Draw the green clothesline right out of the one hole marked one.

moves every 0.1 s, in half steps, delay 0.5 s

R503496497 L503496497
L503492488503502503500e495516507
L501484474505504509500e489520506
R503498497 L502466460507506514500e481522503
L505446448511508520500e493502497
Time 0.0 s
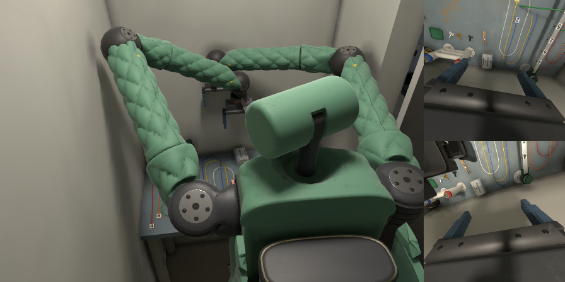C539 R498711565500600500400500496110e614640513 L520724540500600500400500496110e430600482

R502498501 L493512512498498495500e506516511
hold
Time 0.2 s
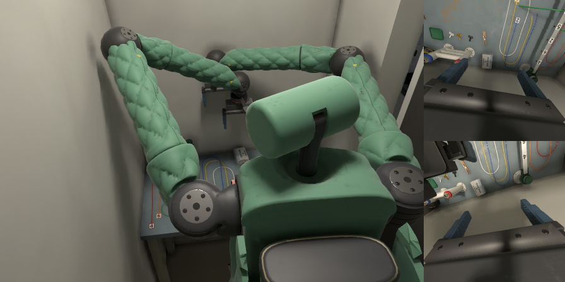C539 R499711566500600500400500496110e614640513 L520723540500600500400500496110e430600482

L492518523497496492500e511516514
L493518521e511516514
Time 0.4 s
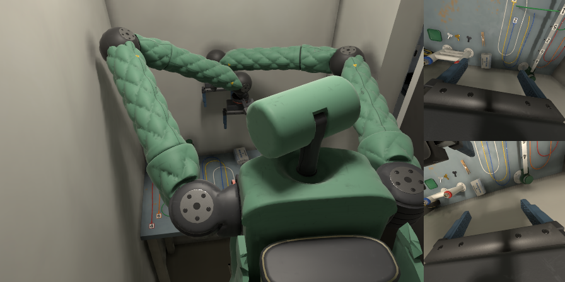C539 R498711565500600500400500496110e614640513 L520721537496600502400496498110e428600482

Le508516512
hold
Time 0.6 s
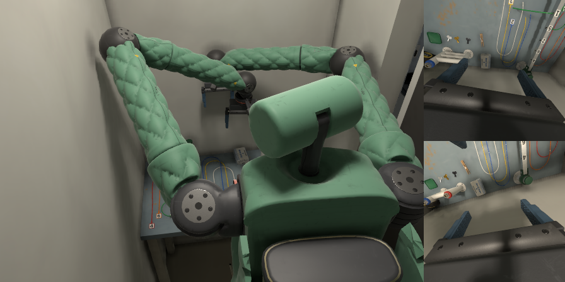C539 R498711565500600500400500496110e613639513 L521720534493600504400493499110e427600481

hold
Le513504510
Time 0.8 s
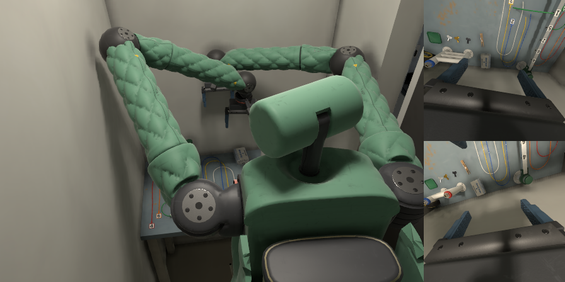C539 R498711565500600500400500496110e613639513 L521720535494600503400494499110e427600481

Le527488508
Le541476507
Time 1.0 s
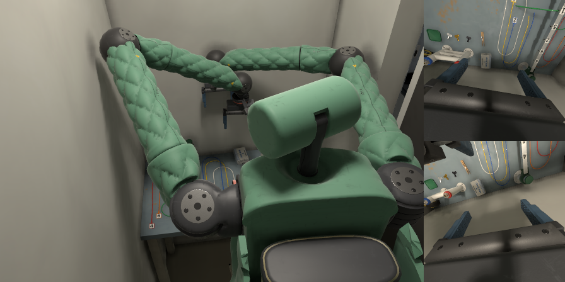C539 R498711566500600500400500496110e613640513 L520722538497600502400497498110e428601482

Le543474506
hold
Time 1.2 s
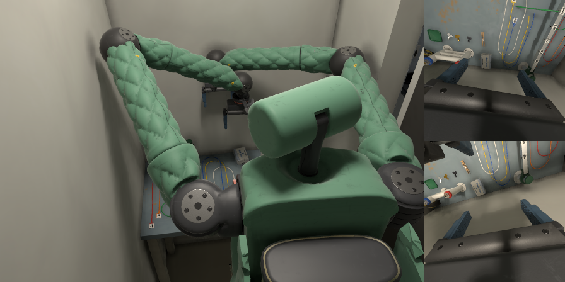C539 R499711565500600500400500496110e613640513 L520722537497600502400497498110e428600481

hold
R501498498
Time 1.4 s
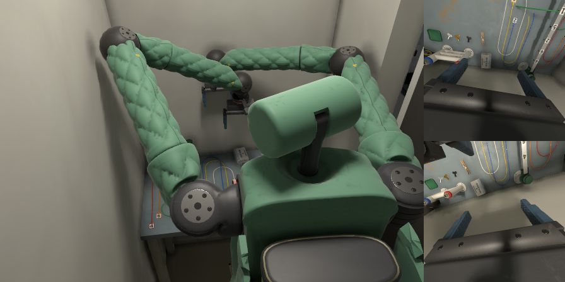C539 R498711565500600500400500496110e613640513 L520722537497600502400497498110e428600481

hold
hold
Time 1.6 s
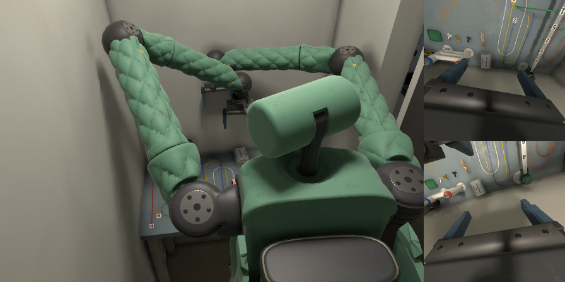C539 R498711565500600500400500496110e613639513 L520722537497600502400497498110e432595481

hold
L511494481502502505500e508516512
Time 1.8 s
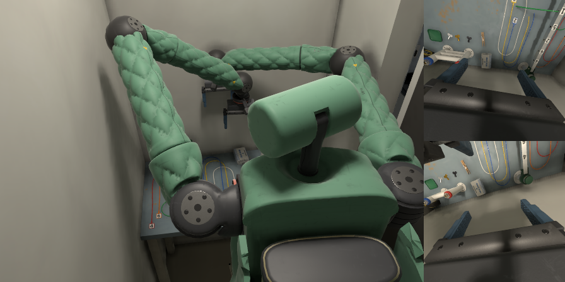C539 R498711565500600500400500496110e613639513 L520722537497600502400497498110e435592480

L519492462506502511500e506522516
L528484440510504517500e503528519
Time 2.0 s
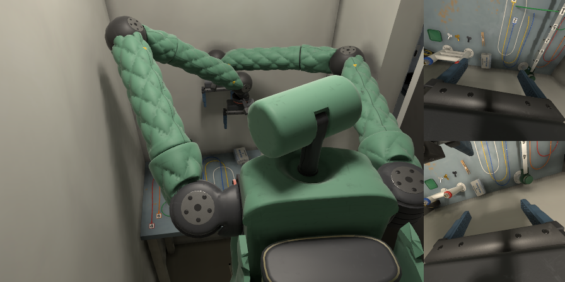C539 R498711565500600500400500496110e613640513 L520722537497600502400497498110e435592480

L535474426512504518500e495538522
R495498496 L537458416512504518500e498534519
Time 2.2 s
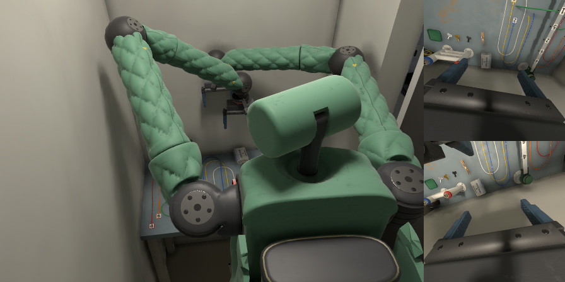C539 R498711565500600500400500496110e613640513 L520722537497600502400497498110e435592480

R490498493 L534444417512504518500e518500508
R488496493 L533426420510504517500e540462494
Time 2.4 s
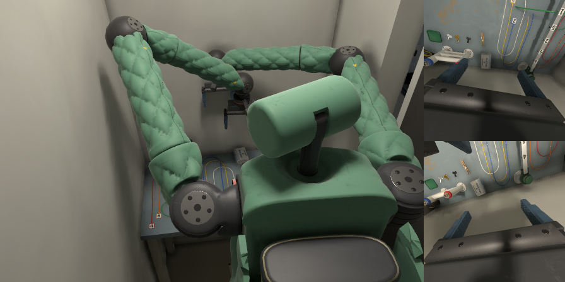C539 R498711565500600500400500496110e613640513 L521722535495600503400495498110e435592480

R491496492 L531414429509500515500e544442480
R491496492 L530406437506498511500e534440471
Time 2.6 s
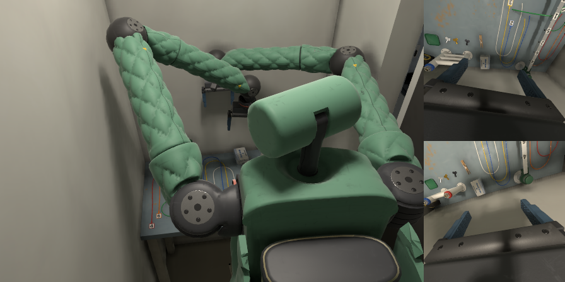C539 R499711565500600500400500496110e613640513 L524720529488599507401488500110e435593481

R488496493 L526402446503498508500e521448468
R487496494 L524396456500498504500e510452467
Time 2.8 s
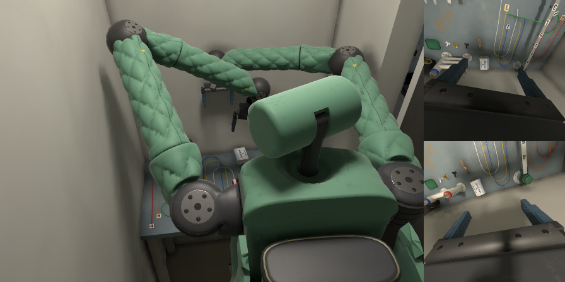C539 R498711565500600500400500496110e613640513 L528715520482598512402482500110e434596482

R485498494 L522394464499496502500e504458467
R485498494 L524392469498494499500e497464468
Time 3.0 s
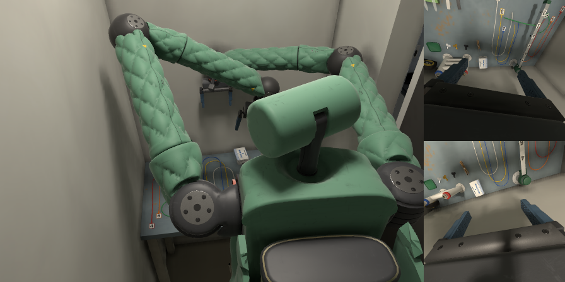C539 R496711565500600500400500496110e612640513 L531707512476596516403476501110e438591480

R487498494 L525392472497492497500e491472470
R490496493 L531388474495490491500e489478471
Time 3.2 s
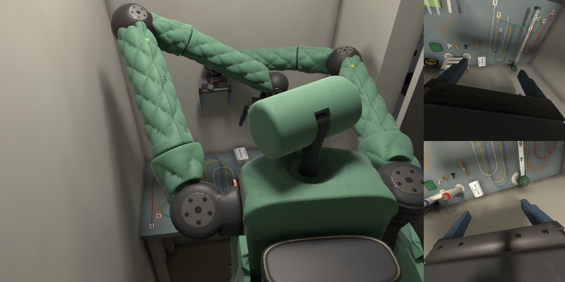C539 R495711564500600500400500496110e611640513 L534697506473595518404472499110e442583476

R491498492500500500490 L532394477493490490500e488484477
R487498490 L536392483492488488500e488490484
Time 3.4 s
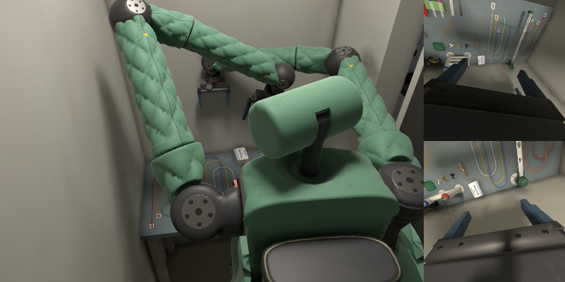C539 R494711563500600500400500496110e609640513 L536686502471594518404471498110e443576472

R485498489500500500480 L540390485490488483500e488494488
R479502484 L541394485489486480500e488498493
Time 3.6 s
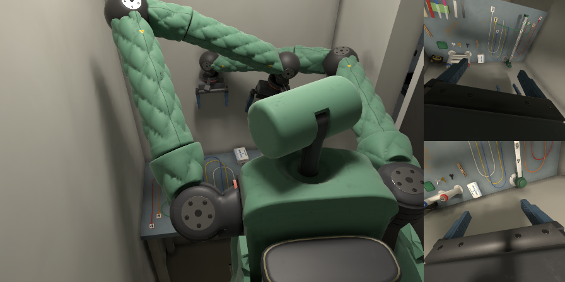C539 R492711563500600500400500496110e608640513 L538675499472594517404472496110e443571467

R473506477502504501490 L545394487488484477500e491502496
R472514464502516501500 L549398489485482474500e494508504
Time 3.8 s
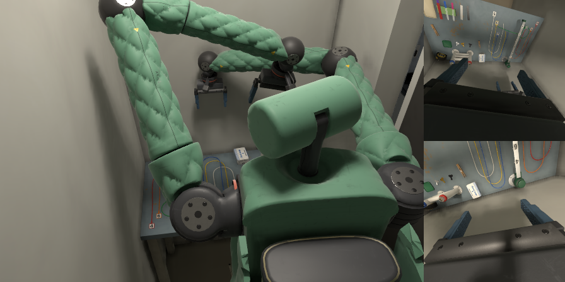C539 R490711562500600500400500496110e606640513 L541664496475596514403475493110e441567462

R473522451500526500490 L552394490484482471500e494510508
R476530441500534500500 L550408491486484472500e496512514
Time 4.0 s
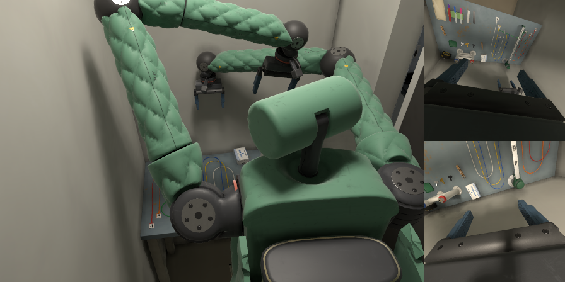C539 R489711562500600500400500496091e605640513 L545652495479597510403480489110e440565459

R476536435500538500490 L544422493487484475500e498514514
R476536435499538502500 L535446496489488480500e500514515
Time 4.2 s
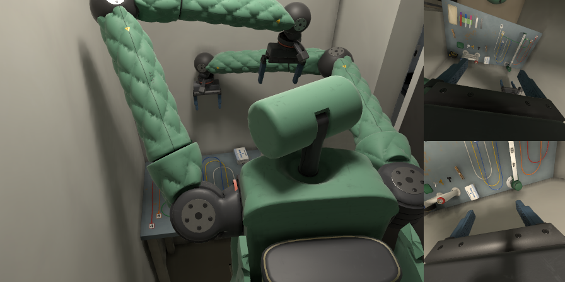C539 R486712560501600500400500496081e603640513 L549641494486599505402487485110e439563456

R475536432499538502490 L526462496493492486500
R479536434500538500500 L515482496496496494500
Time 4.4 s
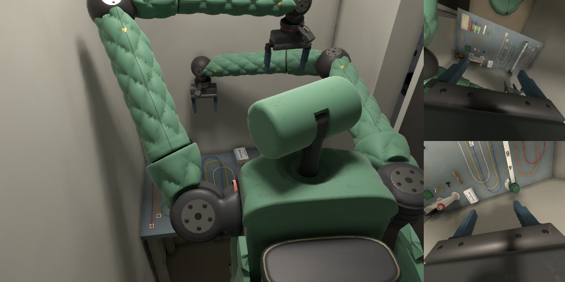C539 R483714556500600500400500504071e601640513 L554630493496600499402496479110e438563455

R479536434500540500490 L508492497
R478536431500540500500
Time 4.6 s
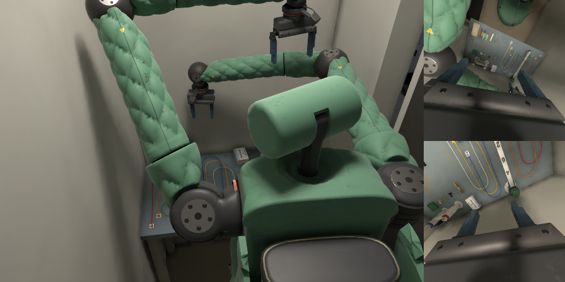C539 R480718550501600500401501517061e600641513 L559621492506600495404505473110e437563455

R477536433500538500500 L503498497
R477536433500538500500
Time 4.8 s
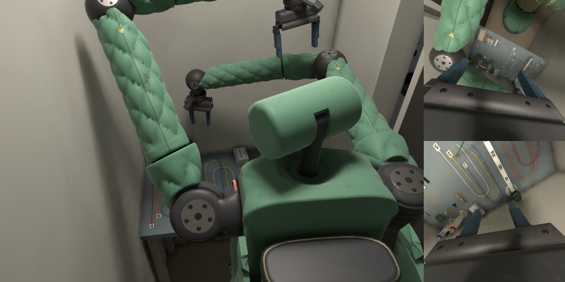C539 R477722543500600500405500531051e598642513 L562615492513599492405510469110e437563455

R479536434500538500500
R477538433500538500500
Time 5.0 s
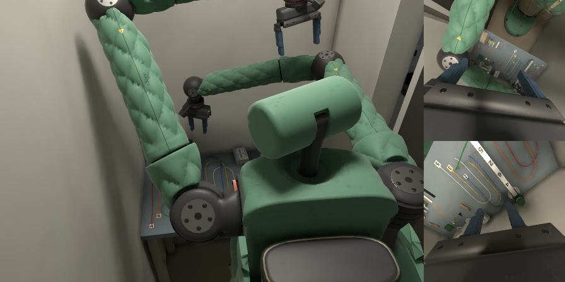C539 R475726536500600500410500544041e597643513 L563614492515598491406511468110e437563455

R476538435502538501500e464516497
R477536433502538501500
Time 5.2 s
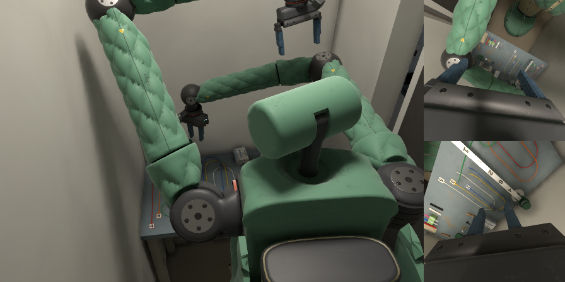C539 R472730529501600500418501557040e594644513 L563614492515598491406511468110e437563455

R477536433499540502500
R480540437499538502500
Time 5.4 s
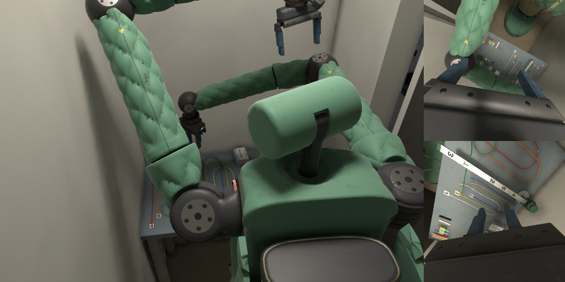C539 R470735522501600500426501568040e592645513 L563614492515598491406511468110e437563455

R479542438500538500500
R480546441500538500500
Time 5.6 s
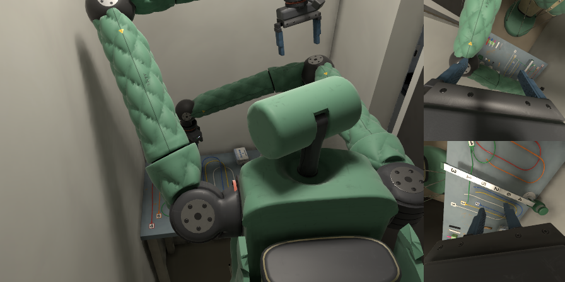C539 R467739515501600500437500577040e588646513 L563614492515598491406511468110e437563455

R483548449500536500500
R488548462500532500500
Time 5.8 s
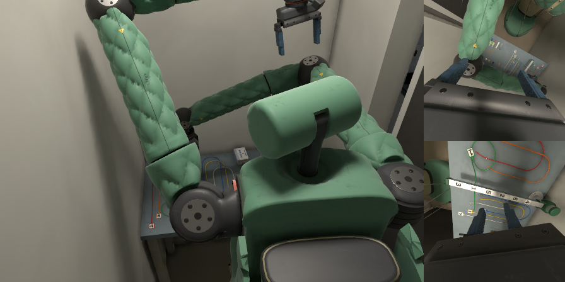C539 R464743508500600501449500586040e584646512 L563614492515598491406511468110e437563455

R492544474500526500500
R498534486499516502500
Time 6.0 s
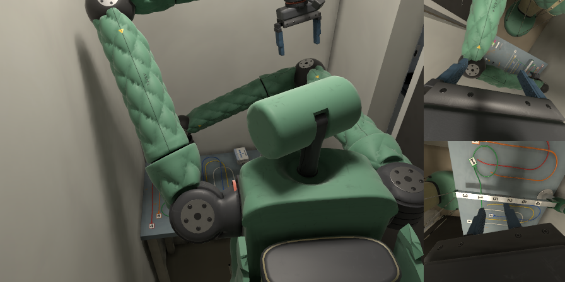C539 R462748502500600500461500592040e581649512 L563614492515598491406511468110e437563455

R503524493
R503512497502502501500
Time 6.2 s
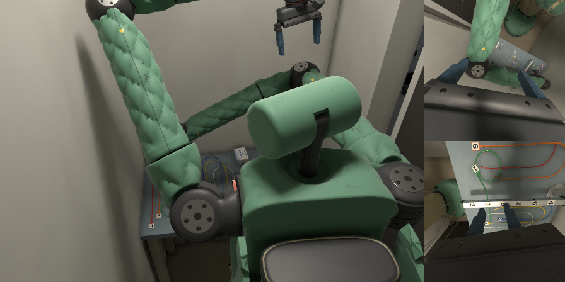C539 R460753496500600500475500597040e577651511 L563614492515598491406511468110e437563455

hold
hold
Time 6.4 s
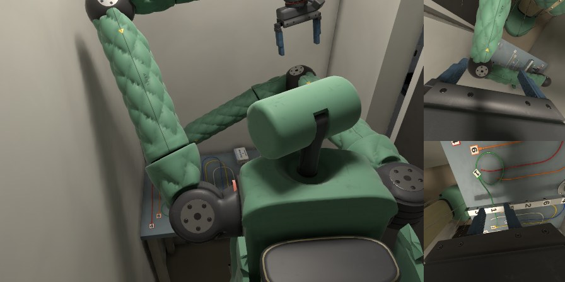C539 R459759492501600500486500599040e574654511 L563614492515598491406511468110e437563455

hold
hold
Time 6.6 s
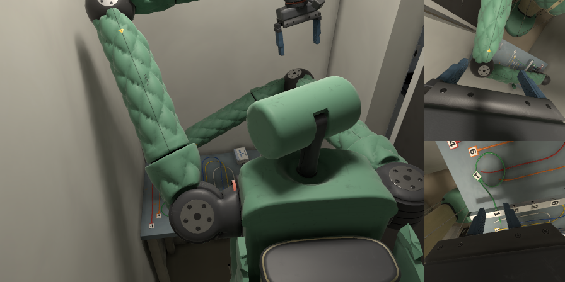C539 R458762491500600500490500600040e572657511 L563614492515598491406511468110e437563455

hold
R503494497 L507496494
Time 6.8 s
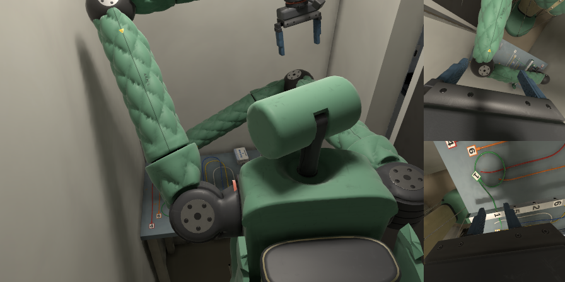C539 R459764491500600500491500600040e572658511 L563614492515598491406511468110e437563455

hold
hold
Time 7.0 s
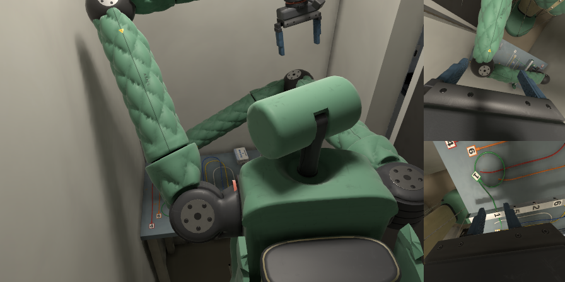C539 R458764491500600500491500600040e572658510 L563614492515598491406511468110e437563455

R502496496
hold
R502498496
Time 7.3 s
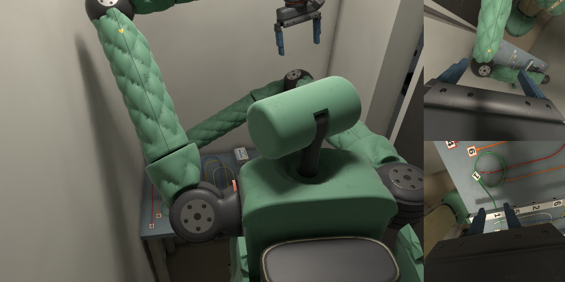C539 R458764491500600500491500600040e572658510 L563614492515598491406511468110e437563455

R502512496
R502526495
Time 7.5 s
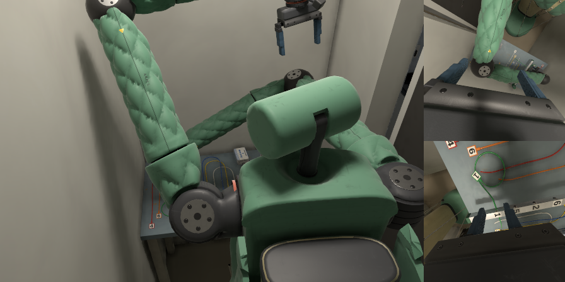C539 R459763491500600500491500600040e572658511 L564614492515598491406511468110e437563455

R502542495500498500500
R502552495
R502554495e493540497
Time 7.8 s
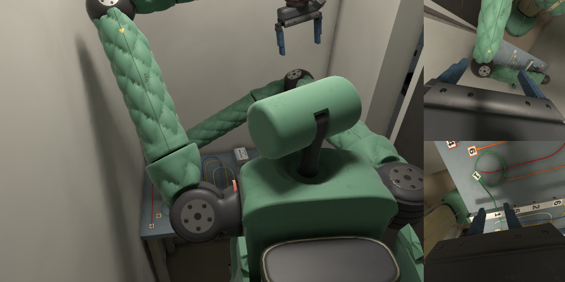C539 R459763491500600500491500600040e572658510 L564614492515598491406511468110e437563455

R502546496e491538496
R503534499e493528497
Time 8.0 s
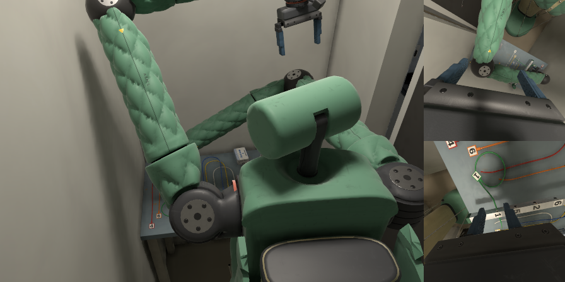C539 R458764491500600500491500600040e572659510 L563614492515598491406511468110e437563455

R503522499
R503508499499500502500
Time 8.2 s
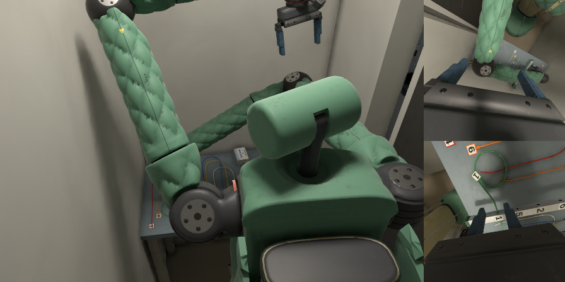C539 R459769490500600500490500600040e571661510 L564614492515598491406511468110e437563455

hold
R503498497
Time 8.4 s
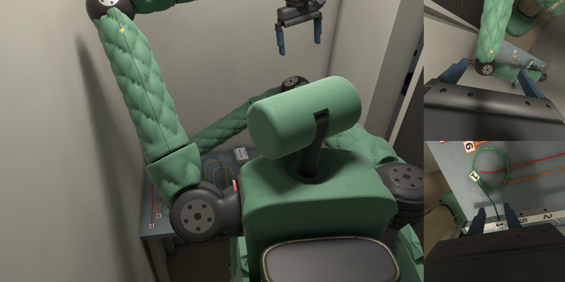C539 R459775490500600500490500599040e570665510 L564614492515598491406511468110e437563455

R502498496500500500460
hold
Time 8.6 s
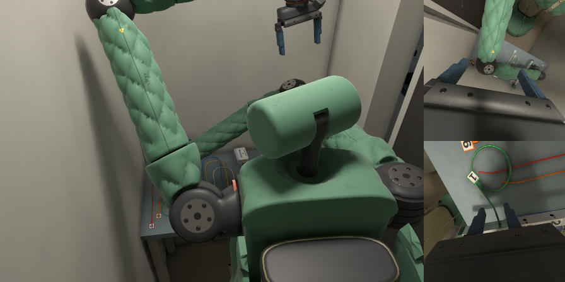C539 R459779490500600500490500599040e569667510 L563614492515598491406511468110e437563455

hold
hold
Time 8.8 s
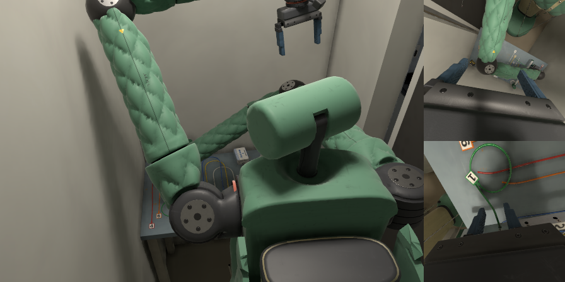C539 R459781490500600500490500599040e569668509 L563614492515598491406511468110e437563455

hold
hold
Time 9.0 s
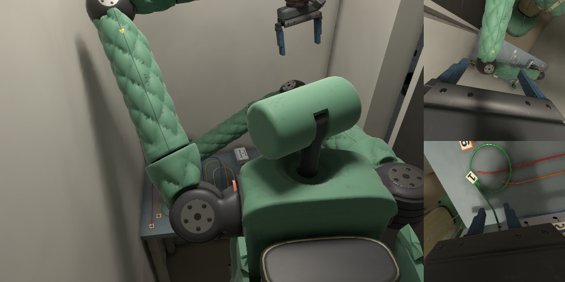C539 R459781490500600500490500599040e570668510 L564614492515598491406511468110e437563455

hold
hold
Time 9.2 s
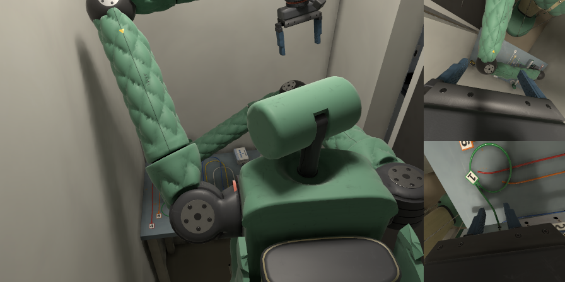C539 R459781490500600500490500599037e569668509 L564614492515598491406511468110e437563455

R495488498
R487476499
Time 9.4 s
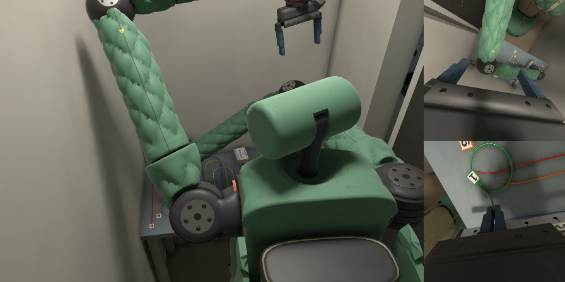C539 R459781490500600500490500599003e569668509 L563614492515598491406511468110e437563455

R482460501
R478450501500498500500
